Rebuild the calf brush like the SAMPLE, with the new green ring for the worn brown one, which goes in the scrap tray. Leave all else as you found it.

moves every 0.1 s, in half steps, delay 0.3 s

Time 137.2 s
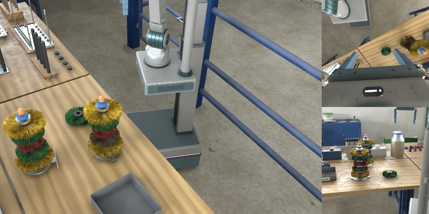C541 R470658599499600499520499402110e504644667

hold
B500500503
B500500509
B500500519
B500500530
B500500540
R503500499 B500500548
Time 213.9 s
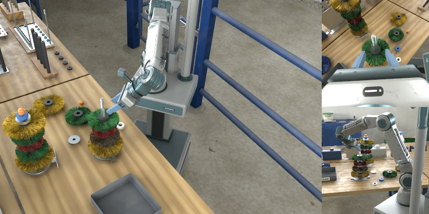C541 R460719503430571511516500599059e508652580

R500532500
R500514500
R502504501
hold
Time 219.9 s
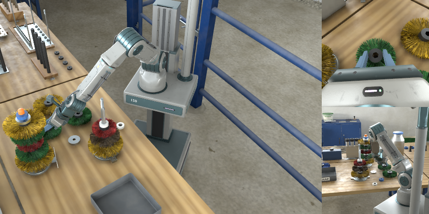C541 R381776531430571508511500599058e479675554

R503474499
R505446497
R519420494
R537408485
R556406479
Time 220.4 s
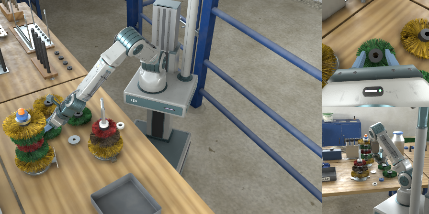C541 R381774531430571508511500599059e480673555

R563410477500502500500
R565414475
R565414475
R567412476
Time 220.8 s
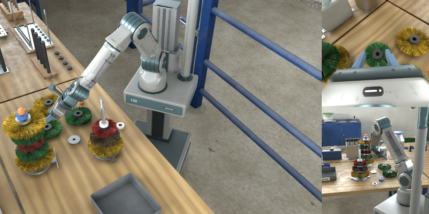C541 R388756528429570508511500599059e484662567

R567412476
R568416472503502499500
R571420471
R575424470500502500500
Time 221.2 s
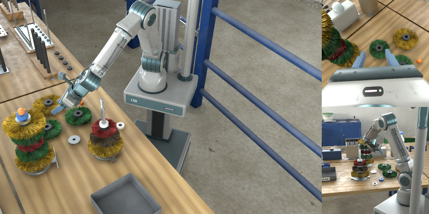C541 R402737523430571508512501599059e492654578

R579428472
R582432469
R585436467
R589440469
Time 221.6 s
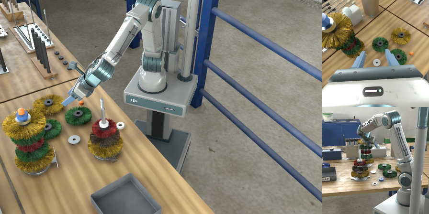C541 R417720517430571509513500599059e497650585

R589444469502502501500
R584452469
R575468470
R553508480
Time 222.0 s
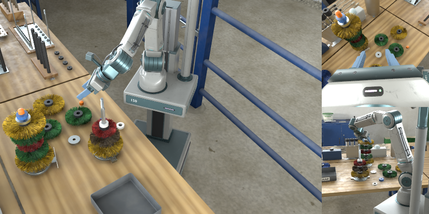C541 R435706511430571509514500599059e502649588

R529554489
R509590497
R504606499
R502612501
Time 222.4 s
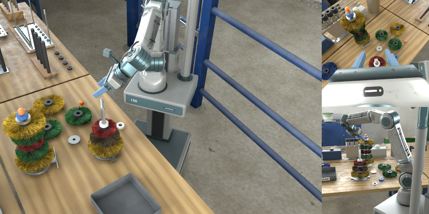C541 R451700505430571510514500599059e505650585

R499610502
R499598502
R499580502
R500558500e510514476
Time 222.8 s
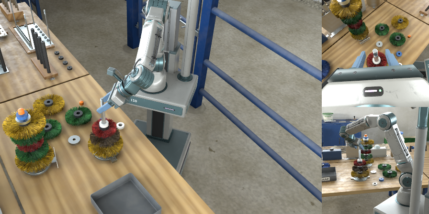C541 R453721504430571511514500599059e506652580

R500542500
R500522500
hold
hold
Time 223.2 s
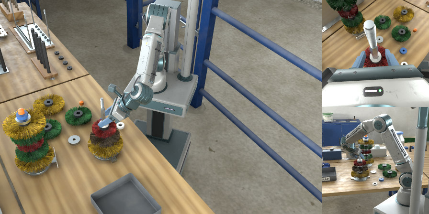C541 R452739504430571511514500599059e508655574

hold
R500500500500502500460
R500500500500502500460
R500500500500500500460
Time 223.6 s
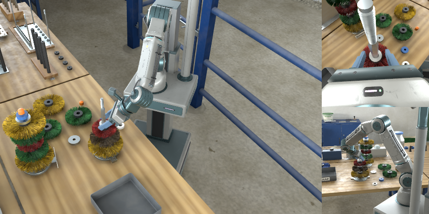C541 R452742504430571510514500599059e508656573

R499498502500500500490
R499496502500500500490
R500480500500500500490
R501456498
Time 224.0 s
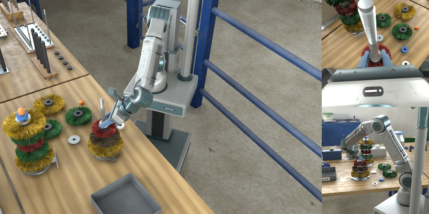C541 R452742504430571511515500599036e508656572

R500424500
R500398500
R500386500
R500384500
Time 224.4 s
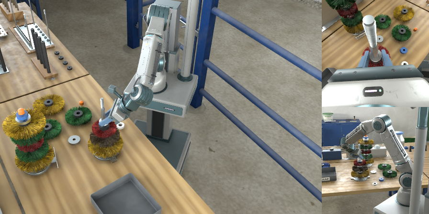C541 R452737504430571511515500599036e508655574

R498384499
R501388498
R513416494
R528454484
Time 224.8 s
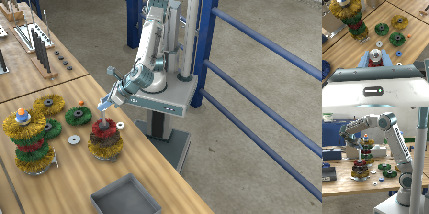C541 R453715505430571511515500599036e507651582

R551504473
R569546464
R572574463500498500500
R564588467
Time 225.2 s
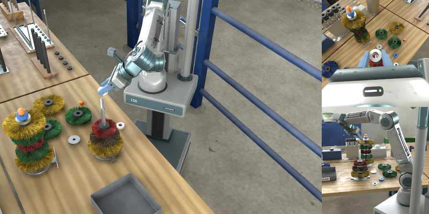C541 R455697503430571511515500599036e507650584

R551600475
R542606480
R533610484
R528610486
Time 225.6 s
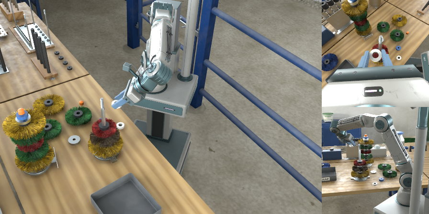C541 R469710496430571510514500599036e511654576

R528612486
R530612487e528538455
R530612487
R530610487
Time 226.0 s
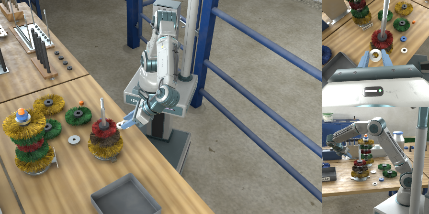C541 R477733492430571511515500599036e515660567

R525610487
R523610489500498500500
R518598491
R510584495
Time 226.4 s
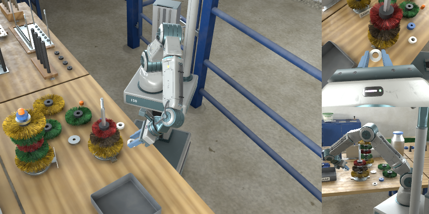C541 R483757489430571510514500599036e521669557

R504560499498500499500
R502540501
R500518500
hold
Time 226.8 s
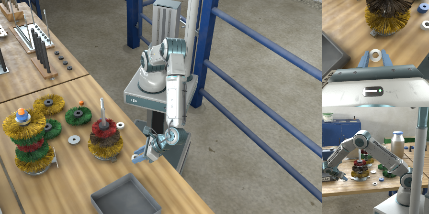C541 R487778487430571510514499599036e524680548

hold
R500500500
hold
hold
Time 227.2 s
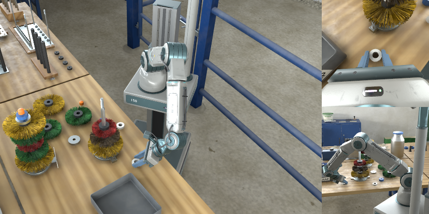C541 R487782487430571509514500599036e525682546

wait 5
R500500500500500500523
hold
hold
hold
R500494500
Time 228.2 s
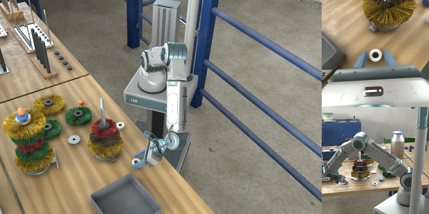C541 R487783487430571509513500599059e525682546

R497472501
R495444503
R488418511
R479404518
R470400526
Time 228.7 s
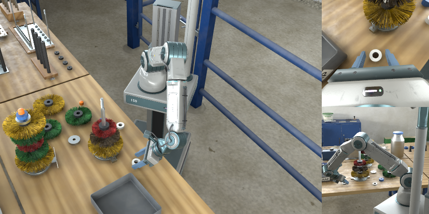C541 R487780487430571510514500599059e525681547

R465400530
R462402532
R459402533500502500500
R459404533
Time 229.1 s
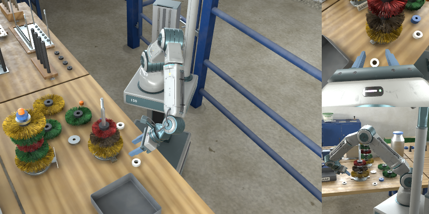C541 R483761490430571509513500599059e521670557

R458406532
R446426530
R430454527
R417496521
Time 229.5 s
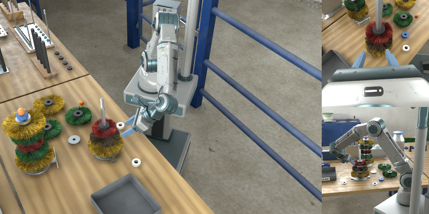C541 R475741497430571510514500599059e515658569

R415530516
R440554509
R469560504
R491552501
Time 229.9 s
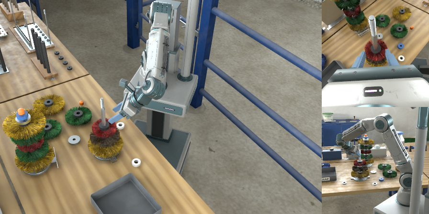C541 R461731503430571510514500599059e510653577

R497538501500502500500
R500520500
hold
hold
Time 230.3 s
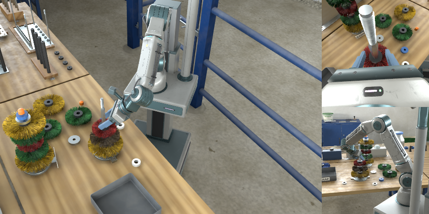C541 R452742504430571510514500599059e507656573

hold
R500500500500500500460
R500500500500500500460
R500500500500500500460
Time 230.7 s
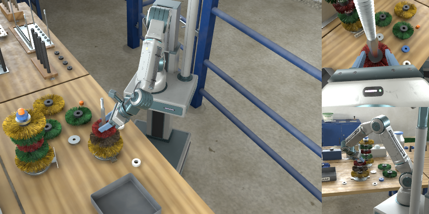C541 R452745504430571511515500599059e508657571

R500500500500500500490
R500488500500500500490
R500466500500500500490
R499436502
R499408502
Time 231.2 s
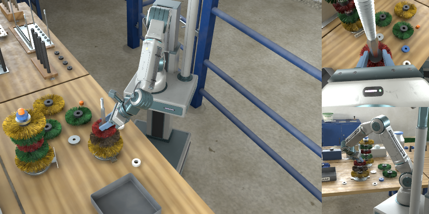C541 R452745504430571511515500599042e508657571

R500390500
R500384500
R500384500
R500384500
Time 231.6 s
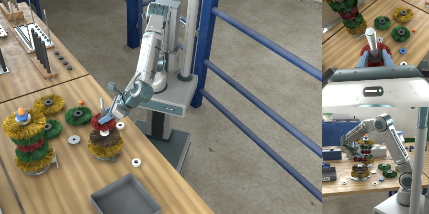C541 R452733505430571511515500599042e507654577

R503388499
R506392496
R522416486
R545456473
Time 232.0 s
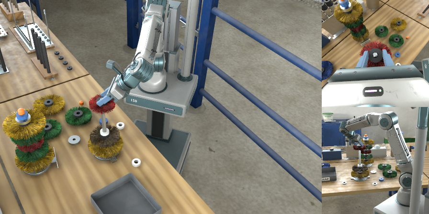C541 R452708505430571511515500599042e506650584

R571496458
R584526450
R589546450e538528449
R586558451
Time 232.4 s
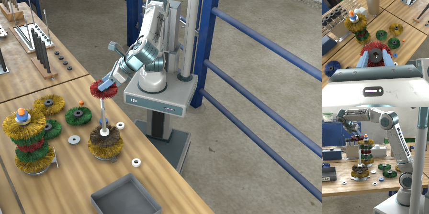C541 R457691502431571511515500599042e507650583

R580568455
R570578460500502500500
R563588464
R557596468
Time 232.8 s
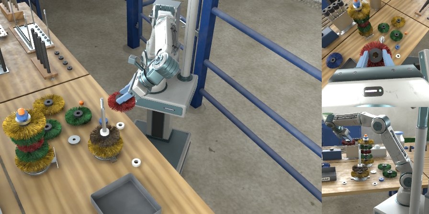C541 R475699492430571511515500599042e514656573

R549598472
R546600475
R544602477
R544604477
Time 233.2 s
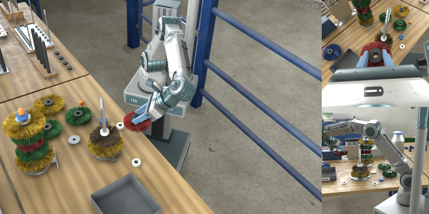C541 R489717484430571512516500599042e520664563

R544602477500502500500
R544602475
R544602475
R541604478
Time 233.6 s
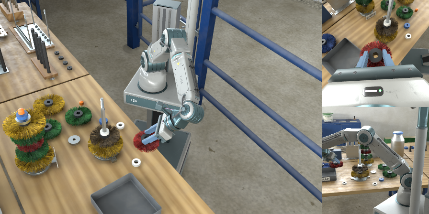C541 R499738478430571512516500599042e525673554

R533598484
R518588489
R508568496
R500546500
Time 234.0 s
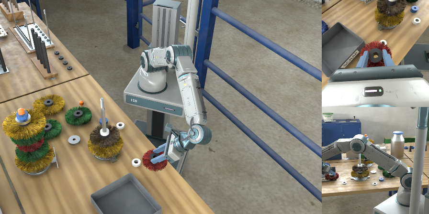C541 R508760473430570512517500599042e531686545

R499524502
hold
R500504500501502498500
hold
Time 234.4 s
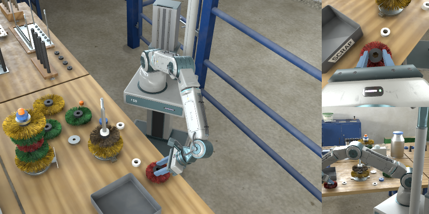C541 R511776471430570512517500599042e533695541

hold
R500500500500500500500
hold
hold
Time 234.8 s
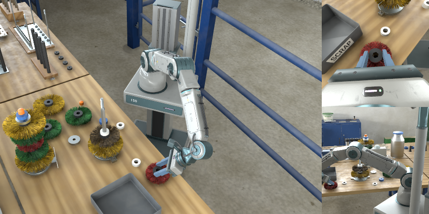C541 R511776471430570513518500598042e533696540

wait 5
R500500500500500500517
hold
hold
hold
R500494500
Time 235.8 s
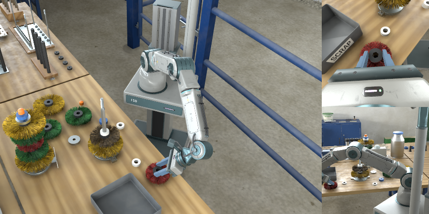C541 R511776471430570513518500598056e533696540

R497472501
R492446506
R472428520499498497500
R452426535
R436432546
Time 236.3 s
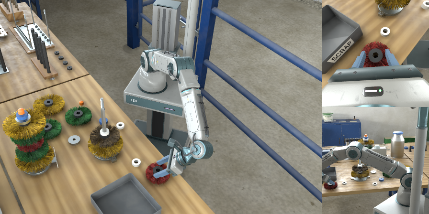C541 R511774471430570513518500598059e533695541

R430442552
R427446554
R427446556502498501500
R427446556
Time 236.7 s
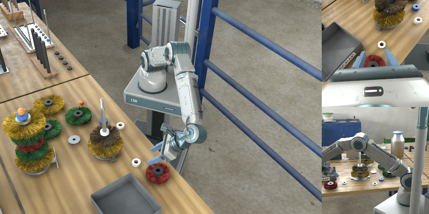C541 R502759478431571512517500599059e528680549

R425446555
R425448555
R424454550
R415470545500500500500
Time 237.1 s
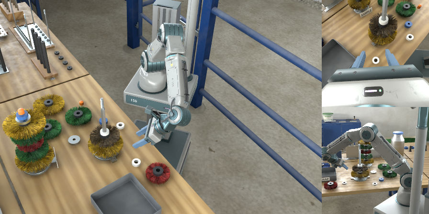C541 R486748489430571511516500599059e520666560

R408492536500498500500
R408518524
R419538515
R447554507
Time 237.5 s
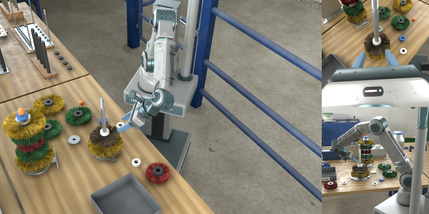C541 R470739500430571511516500599059e513657571

R475558504
R493550502
R499534502
R500516500
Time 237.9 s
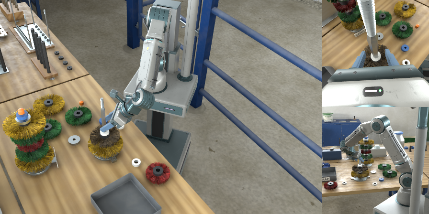C541 R453746504430571511515499599059e508657571

hold
hold
R500500500500500500460
R500500500500500500460
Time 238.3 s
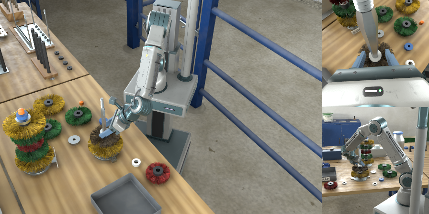C541 R452754505430571511515499599059e508660567

R500500500500500500460
R500500500500500500490
R500500500500500500490
R500486500500500500490
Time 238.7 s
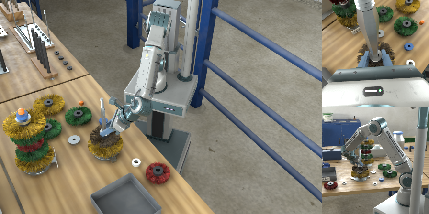C541 R452754504430571511515500599036e508660567

R500466500
R500434500
R500408500
R500392500
R500388500
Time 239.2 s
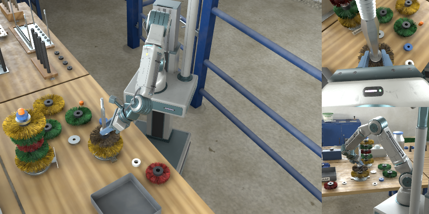C541 R452750504430571511515500599036e508658568

R500386500
R500386500
R500388500
R500390500
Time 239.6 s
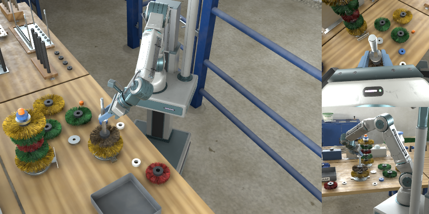C541 R452729504430571511515500599036e506653578

R509410503499498502500
R523444506
R543492510500496500500
R563538513500494500500
